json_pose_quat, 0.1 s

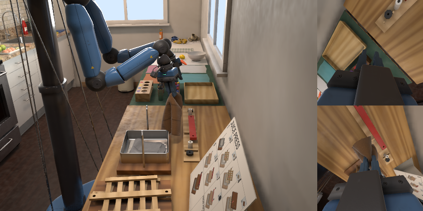R 460 -188 227, 22 -4 -98, 78 -59 20, 12. L 568 193 171, 34 -6 -94, -89 -35 -30, 23. Base. Camera 232 -1426 709, 12 91 -40, 99 -14 -3
{"right": {"position": [0.460, -0.188, 0.227], "rotation": [0.068, 0.888, 0.446, 0.088], "gripper": 0.012}, "left": {"position": [0.568, 0.193, 0.171], "rotation": [0.075, -0.806, 0.566, -0.157], "gripper": 0.023}, "base": [0.000, 0.000, 0.000]}

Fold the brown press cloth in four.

{"right": {"position": [0.456, -0.214, 0.231], "rotation": [0.079, 0.855, 0.505, 0.091], "gripper": 0.006}}
